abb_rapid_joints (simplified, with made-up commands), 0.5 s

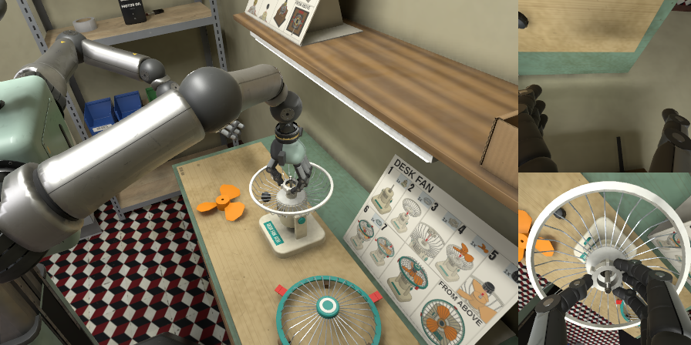R joints 108 -3 -125 65 -63 32 -157, 619 5 218, -1 1 -100, 73 -68 -1, 39, tips 0 -25 144, 23 22 145, 0 32 147, -23 18 145. L joints 111 80 -124 129 -40 -44 29, 572 376 255, 76 11 -64, -3 99 13, 126, tips 0 92 134, 23 -91 135, 0 -90 136, -23 -90 136. Torso joints 803. Base. Camera 310 -695 850, 24 75 -61, 92 -37 -10
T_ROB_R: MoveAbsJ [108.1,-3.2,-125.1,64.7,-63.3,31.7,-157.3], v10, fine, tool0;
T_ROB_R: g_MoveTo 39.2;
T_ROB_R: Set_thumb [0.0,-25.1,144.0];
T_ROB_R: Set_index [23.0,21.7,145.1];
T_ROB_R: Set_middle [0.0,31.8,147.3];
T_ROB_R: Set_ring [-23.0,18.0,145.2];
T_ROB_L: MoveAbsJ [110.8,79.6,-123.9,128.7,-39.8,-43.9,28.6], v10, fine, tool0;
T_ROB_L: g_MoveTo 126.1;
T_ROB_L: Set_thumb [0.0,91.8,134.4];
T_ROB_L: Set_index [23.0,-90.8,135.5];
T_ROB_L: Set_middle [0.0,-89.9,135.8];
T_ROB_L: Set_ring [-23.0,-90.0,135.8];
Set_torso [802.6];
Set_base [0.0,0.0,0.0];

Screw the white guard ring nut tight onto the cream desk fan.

T_ROB_R: MoveAbsJ [106.2,-3.4,-125.7,64.3,-62.0,30.3,-156.9], v40, fine, tool0;
T_ROB_R: g_MoveTo 23.8;
T_ROB_R: Set_thumb [0.0,-9.7,139.2];
T_ROB_R: Set_index [23.0,12.3,142.2];
T_ROB_R: Set_middle [0.0,8.3,140.3];
T_ROB_R: Set_ring [-23.0,23.0,146.2];
T_ROB_L: MoveAbsJ [110.8,79.7,-124.0,128.7,-39.6,-43.8,28.5], v10, fine, tool0;
T_ROB_L: Set_thumb [0.0,92.2,134.2];
T_ROB_L: Set_index [23.0,-90.6,135.3];
T_ROB_L: Set_middle [0.0,-90.2,135.6];
T_ROB_L: Set_ring [-23.0,-90.9,135.1];
